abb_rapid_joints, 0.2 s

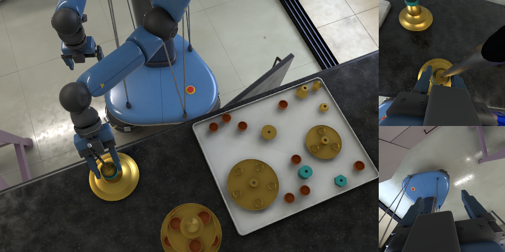R joints 2 -30 140 0 -109 -2, 240 -220 -1, 0 0 -100, 0 -100 0, 94. L joints -42 39 66 -34 -84 58, 640 -126 99, 61 20 -76, 31 -95 0, 49. Torso joints 639. Base. Camera 910 74 1062, -37 3 -93, 8 100 0
T_ROB_R: MoveAbsJ [1.5,-30.4,139.9,0.0,-109.5,-1.5], vmax, fine, tool0;
T_ROB_R: g_MoveTo 94.0;
T_ROB_L: MoveAbsJ [-42.4,38.9,66.0,-34.2,-83.5,57.8], vmax, fine, tool0;
T_ROB_L: g_MoveTo 49.0;
Set_torso [639.2];
Set_base [0.0,0.0,0.0];

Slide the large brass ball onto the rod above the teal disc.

T_ROB_L: MoveAbsJ [-42.3,38.9,65.9,-34.2,-83.5,57.8], vmax, fine, tool0;
T_ROB_L: g_MoveTo 53.6;
Set_base [0.0,0.1,0.0];
